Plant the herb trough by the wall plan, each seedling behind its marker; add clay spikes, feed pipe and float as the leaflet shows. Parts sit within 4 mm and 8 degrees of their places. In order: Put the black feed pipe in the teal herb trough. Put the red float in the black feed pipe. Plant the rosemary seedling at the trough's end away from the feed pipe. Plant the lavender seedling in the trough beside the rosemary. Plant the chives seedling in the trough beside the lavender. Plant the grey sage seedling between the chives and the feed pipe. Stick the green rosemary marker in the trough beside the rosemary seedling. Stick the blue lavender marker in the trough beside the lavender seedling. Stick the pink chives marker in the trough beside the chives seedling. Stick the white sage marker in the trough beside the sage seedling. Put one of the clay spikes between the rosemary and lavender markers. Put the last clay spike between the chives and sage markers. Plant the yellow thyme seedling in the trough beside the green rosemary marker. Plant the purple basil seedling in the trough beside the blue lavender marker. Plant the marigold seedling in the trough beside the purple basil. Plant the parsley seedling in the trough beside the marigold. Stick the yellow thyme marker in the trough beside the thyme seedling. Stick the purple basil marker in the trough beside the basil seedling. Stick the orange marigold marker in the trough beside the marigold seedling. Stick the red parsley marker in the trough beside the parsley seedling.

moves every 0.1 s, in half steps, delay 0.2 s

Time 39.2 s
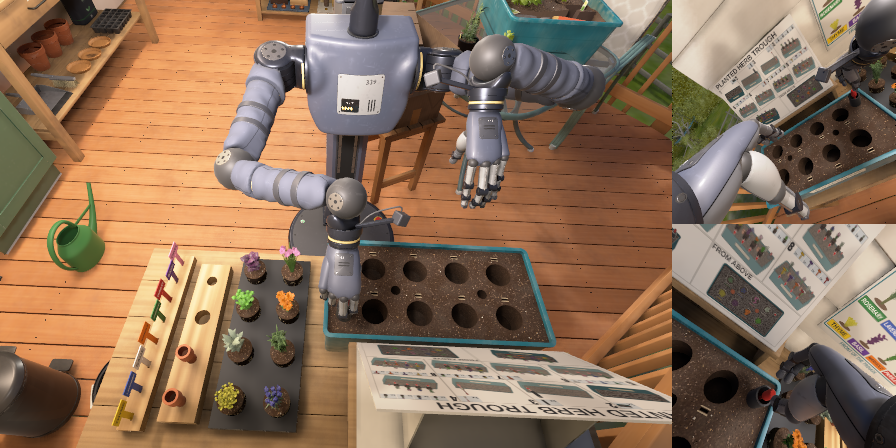C555 R511667320499600500497500400025t515527624i524567625m506567625r490541564l478540559e448645387 L567627367500600500496500600096t515512623i521394624m504394625r487393622l472396602e637608420

R422512464500500498500e454500512
R416520461e454504514
R416522463
R425520465
R436518471
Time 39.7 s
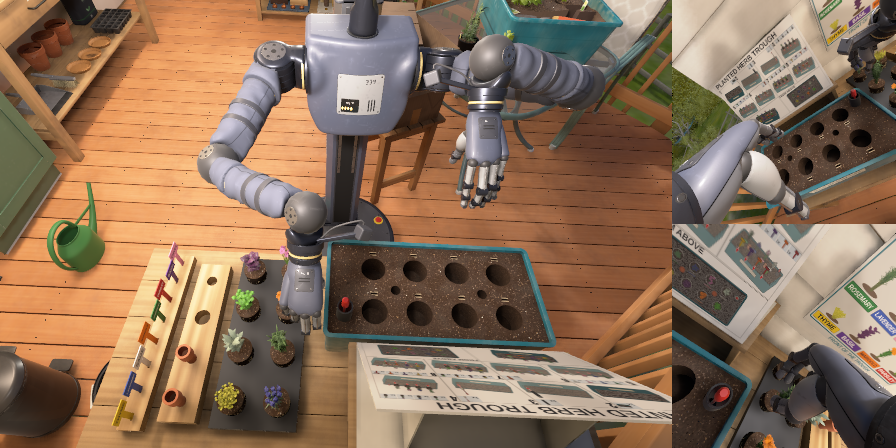C555 R494668312500600500497500400025t515527624i524567625m506567625r490541566l479540560e438644389 L567627367500600500496500600096t515512623i521394624m504394625r487393622l472396602e637608420

R450514476
R464510483
R475506491
R487502495
hold
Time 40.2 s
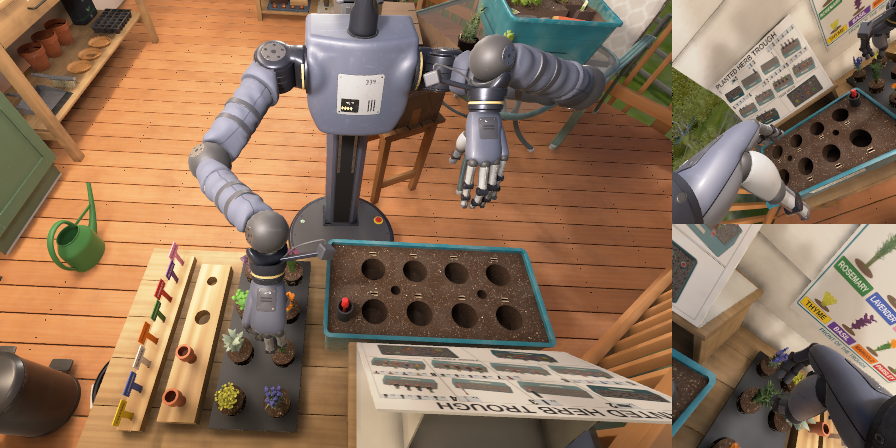C555 R477672304500600500497500400025t515527624i524567625m506567625r490541566l479540560e432645392 L567627367500600500496500600096t515512623i521394624m504394625r487393622l472396602e637608420

R500500500
hold
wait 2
R500508500t500491500i500509500m500509500
R500518500t500486500i500515500m500515500
R500532500500502500500t500487500m500513500
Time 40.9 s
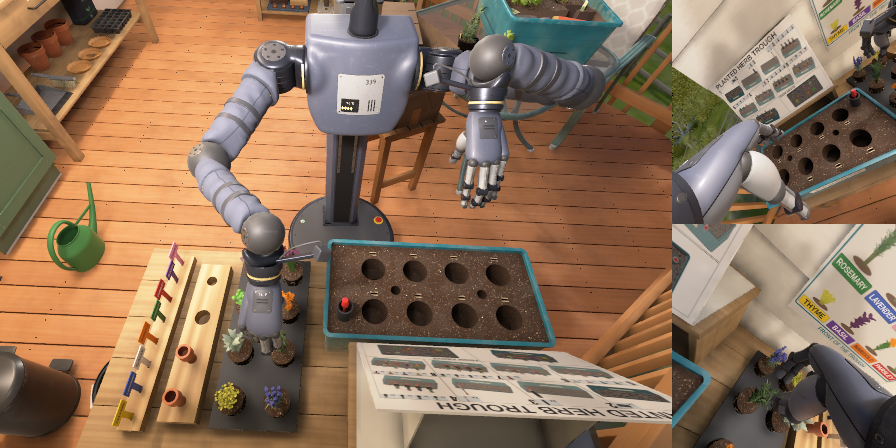C555 R476673304500600500497500400025t515527624i524567625m506567625r490541566l479540560e432646392 L567627367500600500496500600096t515512623i521394624m504394625r487393622l472396602e637608420

R500540500i500507500
R500542500
R498536500
R498526500
R500516500
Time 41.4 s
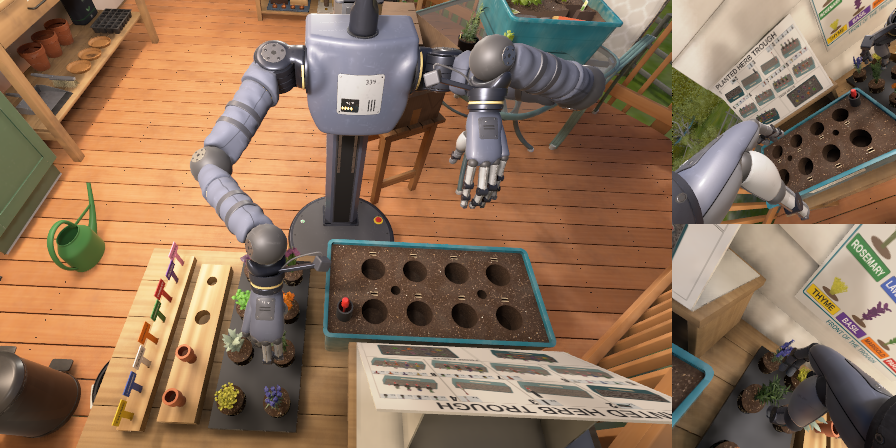C555 R476682304500600500496500400054t515513624i524581625m506581625r490541566l479540560e432650393 L567627367500600500496500600096t515512623i521394624m504394625r487393622l472396602e637608420

R500508500
hold
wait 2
Rt500506500i500495500m500495500
hold
Ri500495500m500495500
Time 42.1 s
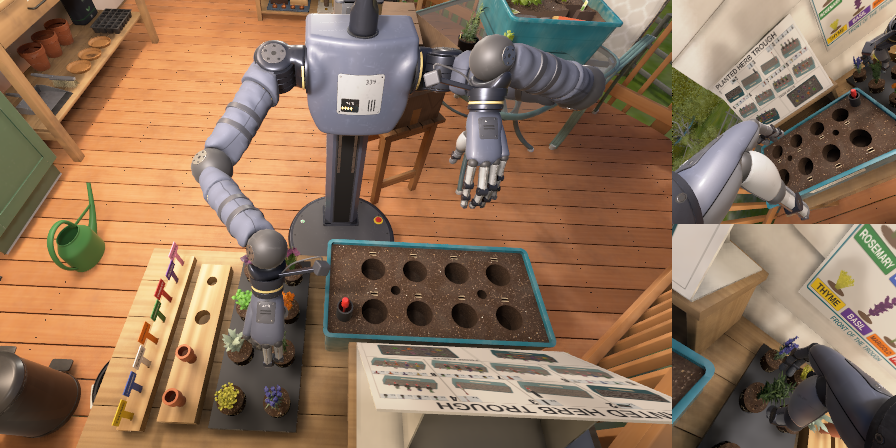C555 R476685304500600500496500400054t515512624i524581625m506581625r490541566l479540560e431652394 L567627367500600500496500600096t515512623i521394624m504394625r487393622l472396602e637608420

Rt500504500i500495500m500495500
Rt500504500i500495500m500495500
Ri500496500m500495500
Rt500499500i500501500m500495500
Rm500495500
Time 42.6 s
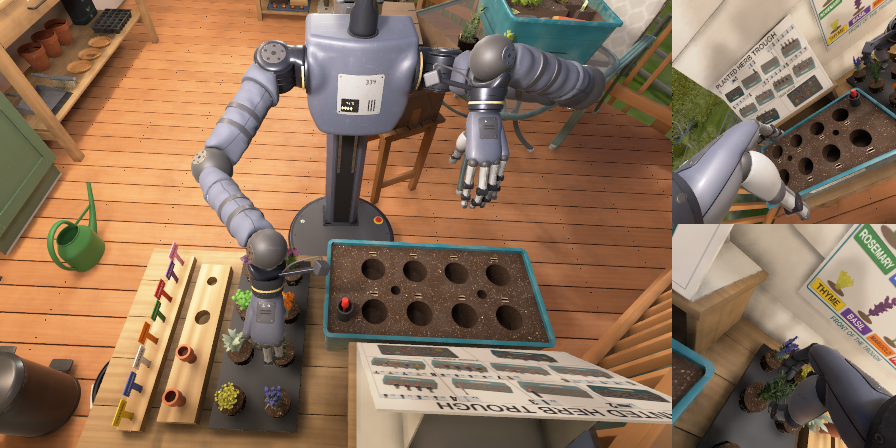C555 R476685304500600500496500400041t515518624i524574625m506574625r490541566l479540560e431652394 L567627367500600500496500600096t515512623i521394624m504394625r487393622l472396602e637608420

Rt500505499i500498500m500499499
Rt501515497i499493499m500497498r500500498l500500498
Rt501522495i499490498m500494497r500500497
Rt501520496i499491498m500491497l500500497
Rt501513498i499493499m500492498r500500497
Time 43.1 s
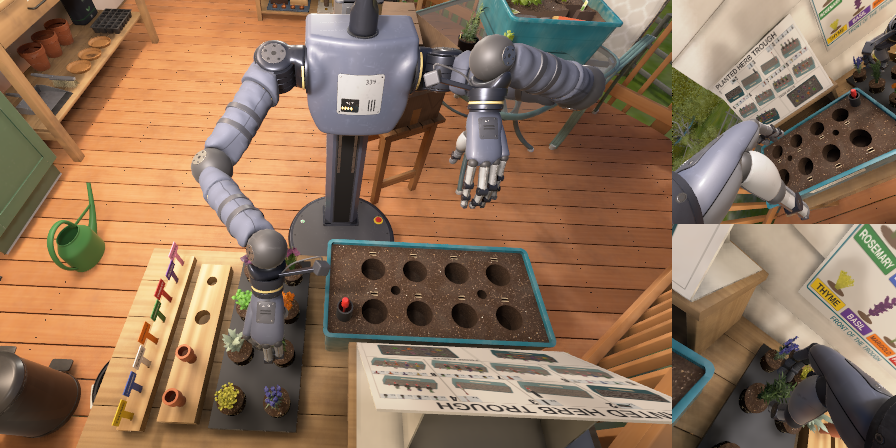C555 R476685304500600500496500400036t515520624i524572625m506571625r490541565l479540559e431652394 L567627367500600500496500600096t515512623i521394624m504394625r487393622l472396602e637608420

Rt501512498r500500497l501500498
Rl501501498
Rm500493498r500500497l501501498
hold
R500492502r500501497l500500498
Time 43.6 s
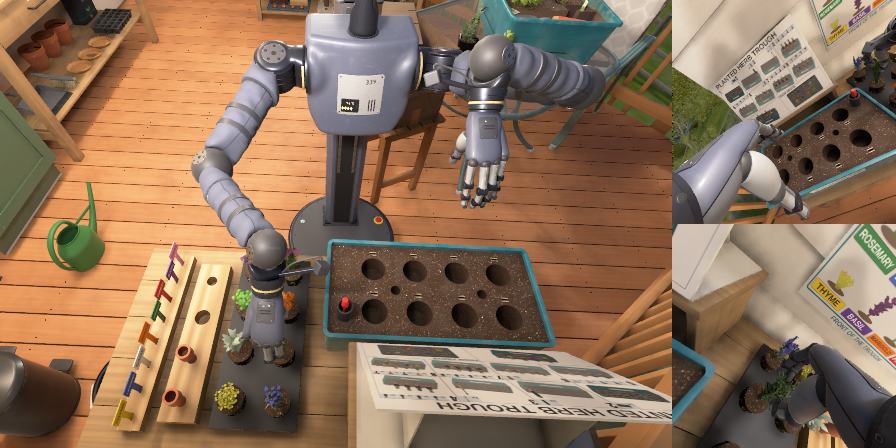C555 R476685304500600500496500400035t515521624i524571625m506571625r490541560l479540555e431652394 L567627367500600500496500600096t515512623i521394624m504394625r487393622l472396602e637608420

R500482502
R502466500l500500498
R502452500e499472494
R509436502t501514497r499501499l500501498
R521418502t501516496i499492498m500492497
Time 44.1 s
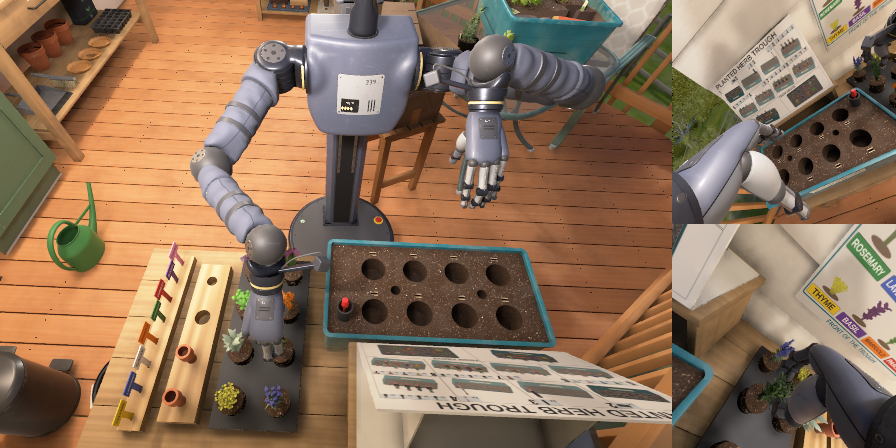C555 R476681304500600500496500400035t515521624i524571625m506571625r490541557l479540553e432650393 L567627367500600500496500600096t515512623i521394624m504394625r487393622l472396602e637608420

R535408502500498500500t501518496i499491498m500491497
R544406503500496500500t501519496m500490497r500501499
R549406501i499491498
R549406501500498500500
R550408503500496500500
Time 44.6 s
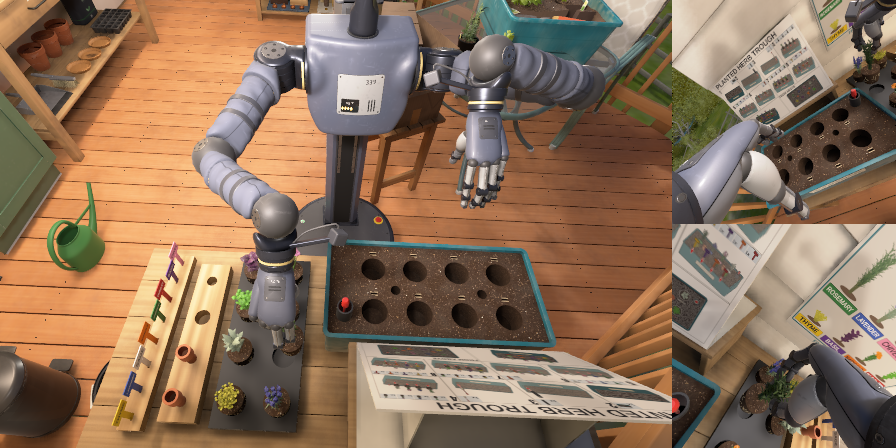C555 R484657304500600500498500400034t515522624i524571625m506570625r490543556l478541551e437639389 L567627367500600500496500600096t515512623i521394624m504394625r487393622l472396602e637608420

R548406504e551432489
R548406504500498500500
R548406504498498500500
R548412504
R541420501500498500500
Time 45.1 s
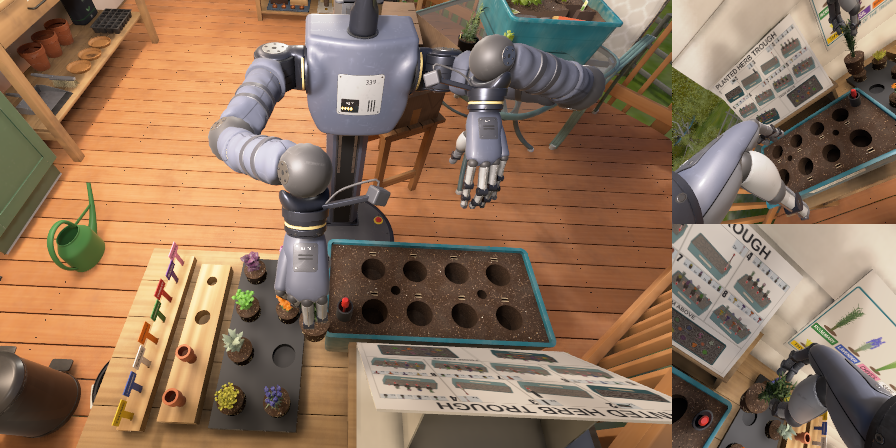C555 R498632305500600500500500400034t515522624i524571625m507571625r490543556l478541551e451622385 L567627367500600500496500600096t515512623i521394624m504394625r487393622l472396602e637608420

R535432502500498500500
R527446502498498500500
R519460502
R513474501
R506486501
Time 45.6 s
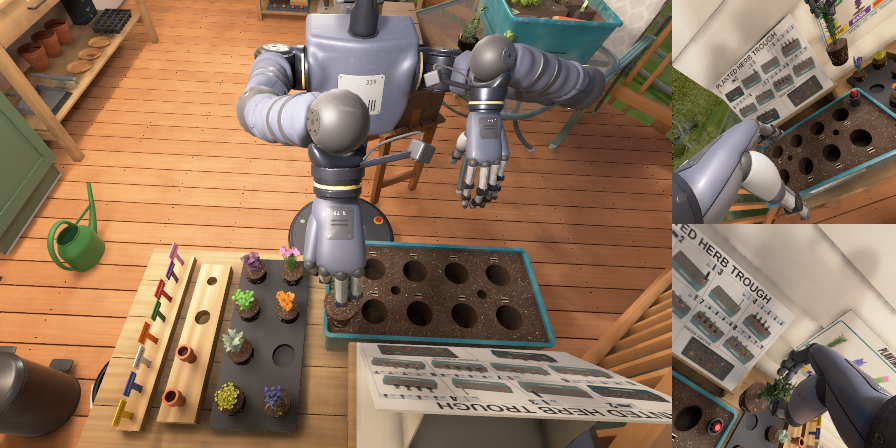C555 R508613305500600500502500400034t515522624i524571625m507571625r490543556l478541551e467606388 L567627367500600500496500600096t515512623i521394624m504394625r487393622l472396602e637608420

R502494500
hold
hold
hold
B501500509
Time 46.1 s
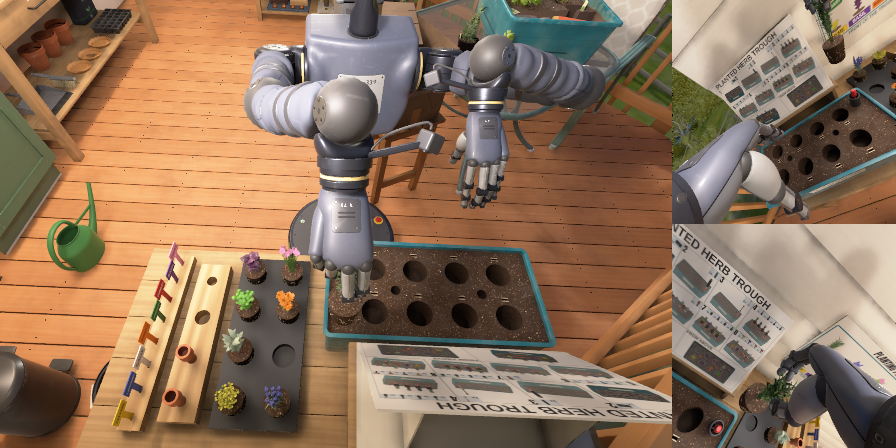C555 R509611305500600500502500400034t515522624i524571625m507571625r490543556l478541551e471603389 L567627367500600500496500600096t515512623i521394624m504394625r487393622l472396602e637608420

B503500524
R504500499 B506500541
R510500500 L508500500 B508500554
B508500563
B509501567
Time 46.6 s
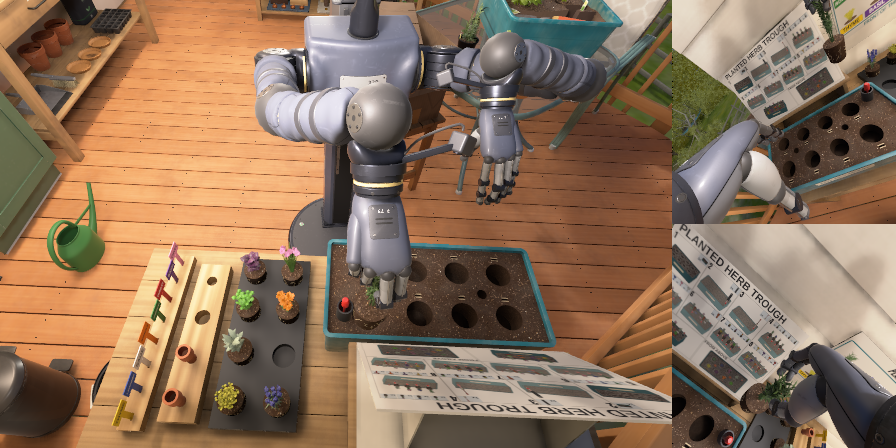C555 R524611303500600499511499401034t515522624i524571625m507571625r490543556l478541551e478603385 L577627370500600500487500599096t515512623i521394624m504394625r487393622l472396602e641608426

R500496504 B509501565
B508500558
B506500547
R494500497 B505500534
L496500500 B502500517
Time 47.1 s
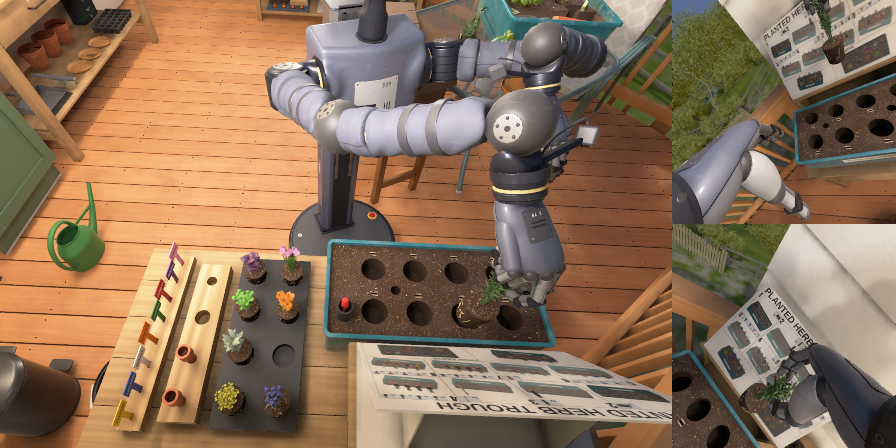C555 R569611306500600500534500406034t515522624i524571625m507571625r490543556l478541551e505602374 L604627383500600500464500593096t515512623i521394624m504394625r487393622l472396602e653608452

R492498499
L492498499
hold
R500500500 L500500500
hold
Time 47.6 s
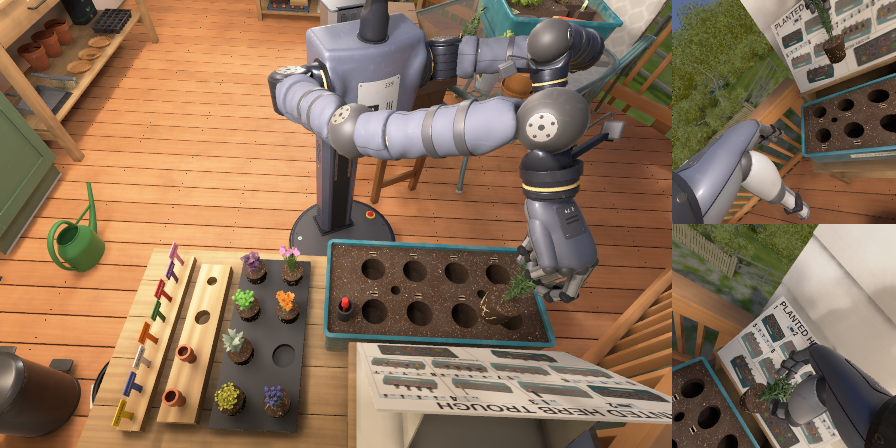C555 R576610307500600499538499408034t515522624i524571625m507571625r490543556l478541551e512602372 L608627386500600500460500592096t515512623i521394624m504394625r487393622l472396602e654608460

hold
hold
hold
R502492502
R509490505
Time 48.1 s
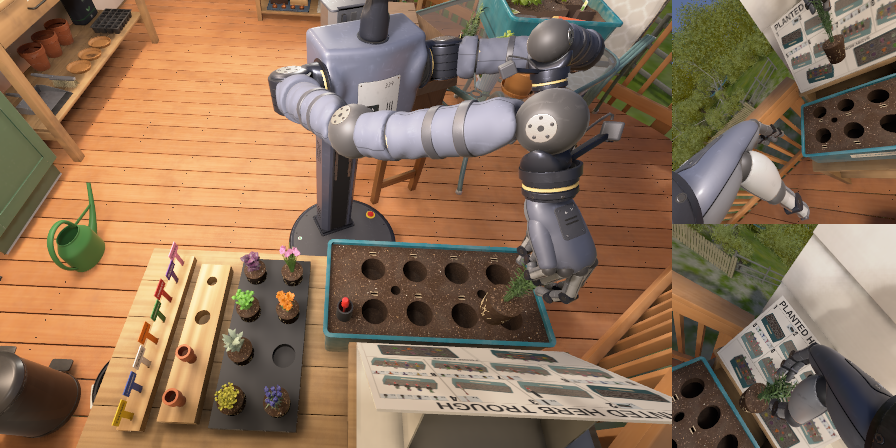C555 R576611307500600500538499408034t515522624i524571625m507571625r490543556l478541551e511603372 L608627386500600500460500592096t515512623i521394624m504394625r487393622l472396602e654608459

R523504511t502519496m499490497
R534524515500498500500e510506503
R546546519e504514499
R551564522500496500500e501520492
R557576525e505522495
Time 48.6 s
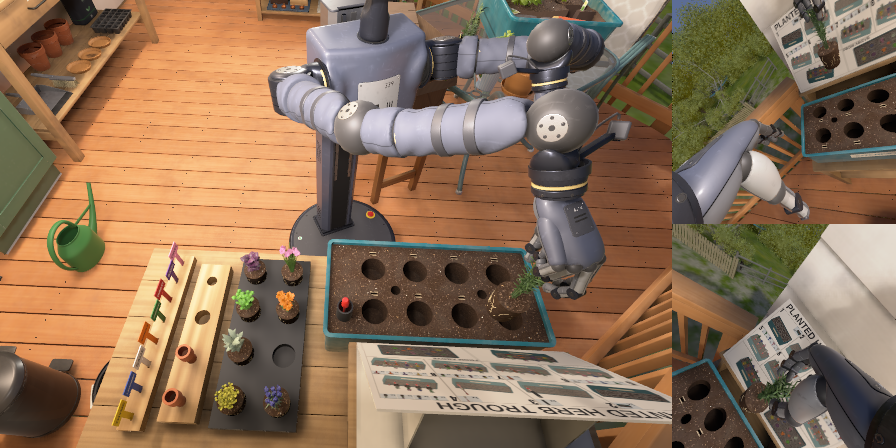C555 R582613309500600499539499408034t515522624i524571625m506570625r490543556l478541551e514602373 L608627386500600500460500592096t515512623i521394624m504394625r487393622l472396602e654608459

R559578525500496500500e510518501
R561578527500494500500e519518505
R559576527e527524508
R551570524502496498500
R544562519
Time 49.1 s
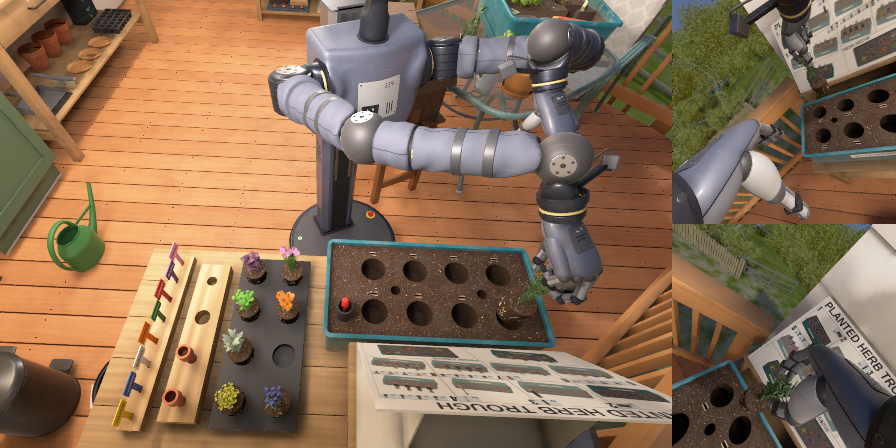C555 R598634316500600499543500410034t516522624i524571625m506570625r490543556l478541551e517607373 L608627386500600500460500592096t515512623i521394624m504394625r487393622l472396602e654608459

R534552515500498500500
R523542511498498500500
R511530506
R502520500
hold
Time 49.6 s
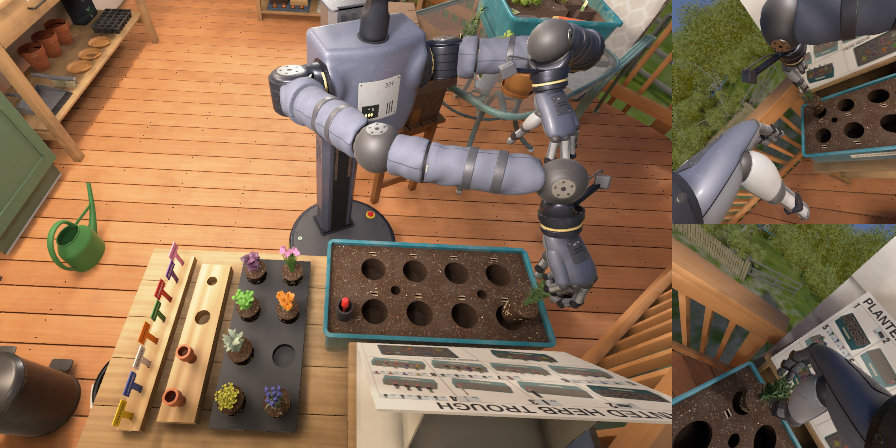C555 R608649321500600500545500411034t516522624i524571625m506570625r490543556l478541551e524615375 L608627386500600500460500592096t515512623i521394624m504394625r487393622l472396602e654608459

R498502500
hold
hold
hold
R502504502
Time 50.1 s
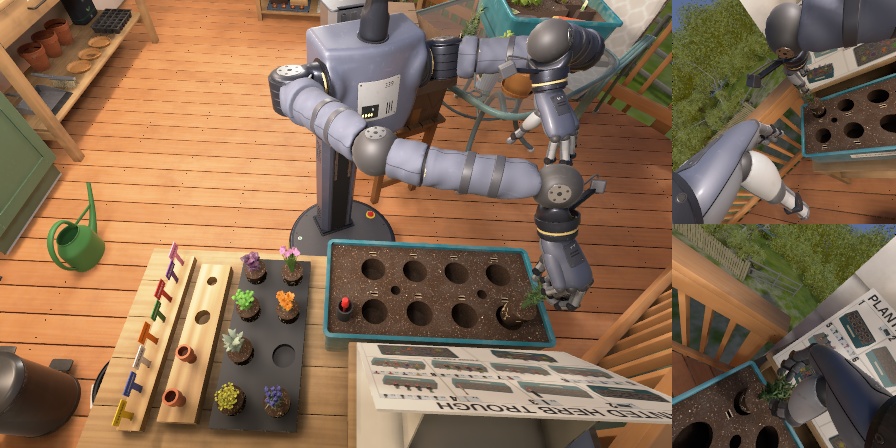C555 R608651320500600500545500411034t516522624i524571625m506570625r490543556l478541551e523617374 L608627386500600500460500592096t515512623i521394624m504394625r487393622l472396602e654608459

R503512507
R503520507500500502500
R502526502
R502538502
R500548500
R498550500t500519495
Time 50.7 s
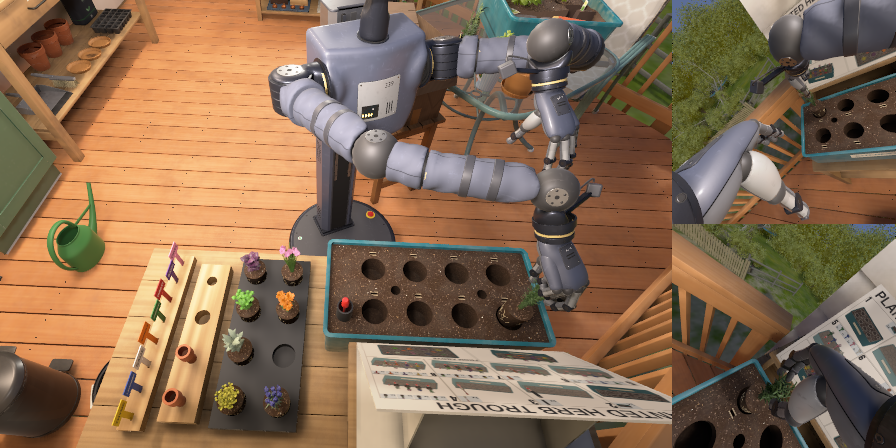C555 R608655321500600500545500410034t516522624i524571625m506570625r490543556l478541551e523619374 L608627386500600500460500592096t515512623i521394624m504394625r487393622l472396602e654608459

R498544500
R500532502e492510497
R500520500
hold
hold
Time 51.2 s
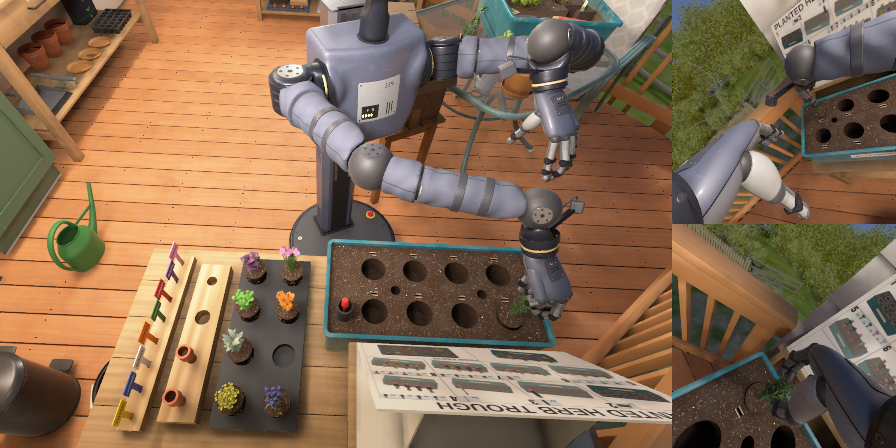C555 R608668321499600500545500411034t515522624i524571625m506571625r490543556l478541551e522625372 L608627386500600500460500592096t515512623i521394624m504394625r487393622l472396602e654608459

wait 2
Rt501509498i500495499m500495498
Rt501500500i500500501m500499500
Rt500499500i500502500m500502500
R500502500t500498500i500503500m500503500
Rt500497500i500504500m500504500
Rt500494500i500507500m500507500r500499502l500499501
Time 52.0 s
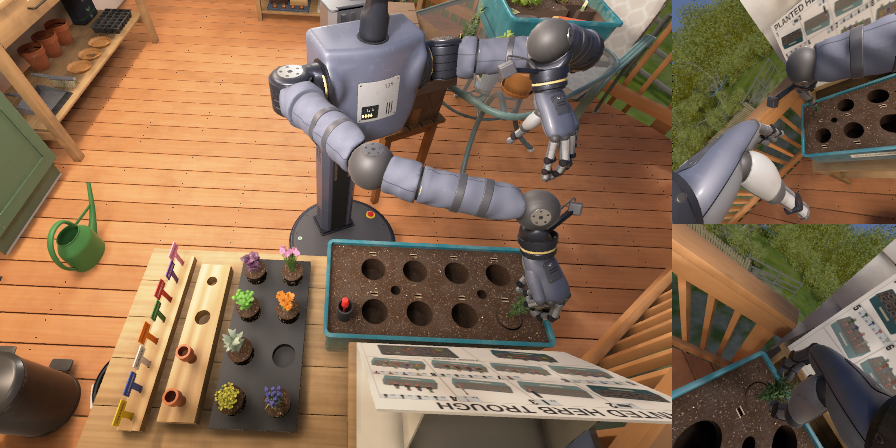C555 R608668321499600500545500411037t515520624i524572626m506572625r490543556l478541551e522625372 L608627386500600500460500592096t515512623i521394624m504394625r487393622l472396602e654608459

Rr500497503l500498505
Rr500498506
Rr500499504
hold
R500494500r500500502l501500502
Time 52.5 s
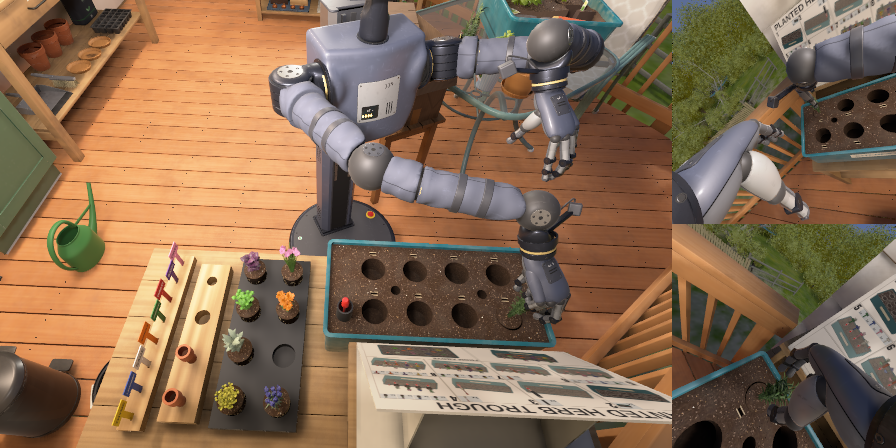C555 R608669321499600500545500411050t515514624i524580625m506579625r490540560l478539555e522625372 L608627386500600500460500592096t515512623i521394624m504394625r487393622l472396602e654608459

R500482502
R498466502m501500500r500500502
R498448500r500500502l500500502
R494438501r500500502
R485438504r500500502l500500502
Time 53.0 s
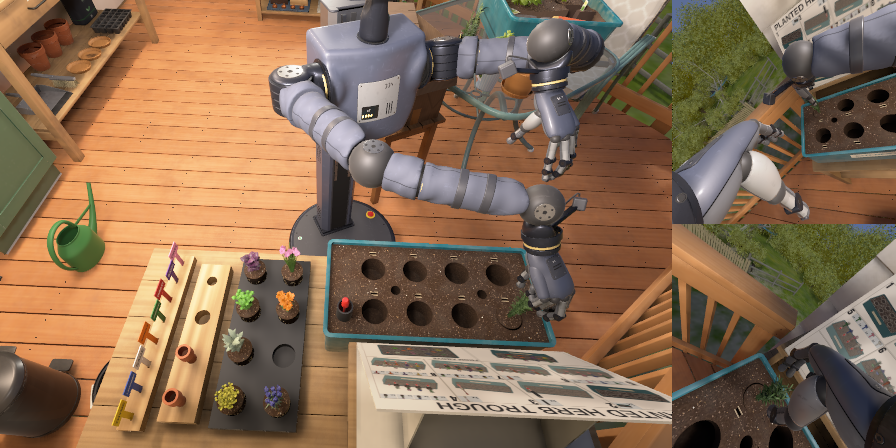C555 R608663321499600499545500411051t515514624i524580625m506579625r490540563l479539557e522623373 L608627386500600500460500592096t515512623i521394624m504394625r487393622l472396602e654608459

R463448505
R434462508r500500501
R411478511e394482454
R397490513
R391498514
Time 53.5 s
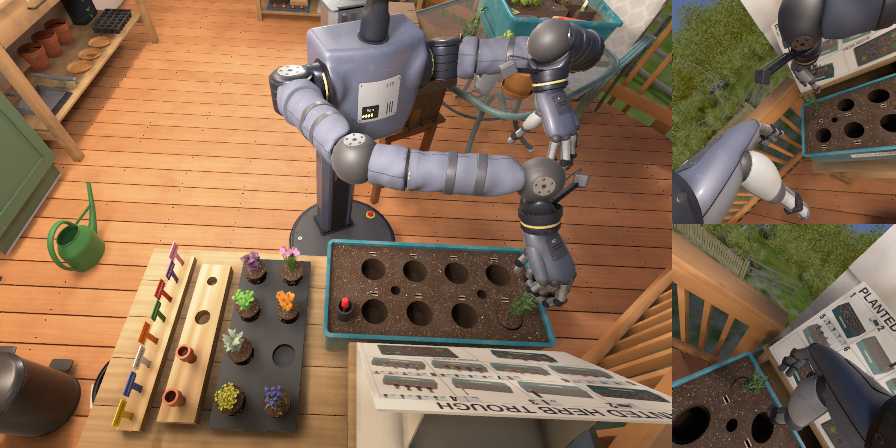C555 R601650323499600499545499411051t515514624i524580625m507579625r490540566l478539560e513616368 L608627386500600500460500592096t515512623i521394624m504394625r487393622l472396602e654608459

R391502512
R392504506
R391502500e392502494
R390502494
R390502490
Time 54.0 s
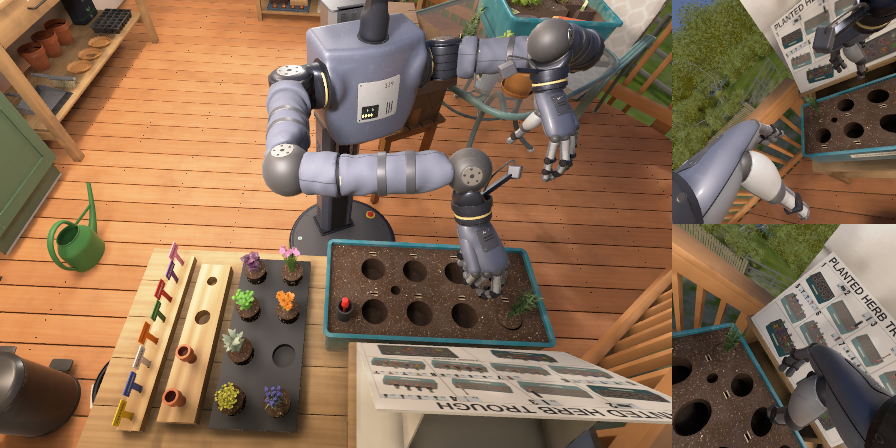C555 R569649325500600499545499411051t515514624i524580625m507579625r490540566l478539560e482616360 L608627386500600500460500592096t515512623i521394624m504394625r487393622l472396602e654608459

R393502484
R394500478
R395502472e409510525
R398502466e419504528
R400500463
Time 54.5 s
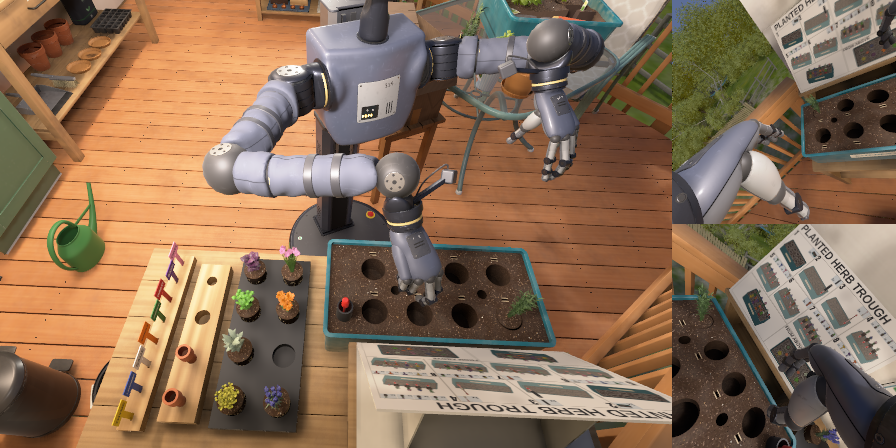C555 R539650321500600499545499411051t515514624i524580625m507579625r490540566l478539560e454619362 L608627386500600500460500592096t515512623i521394624m504394625r487393622l472396602e654608459

R401500457
R404500451
R407500446
R410502440
R413502436
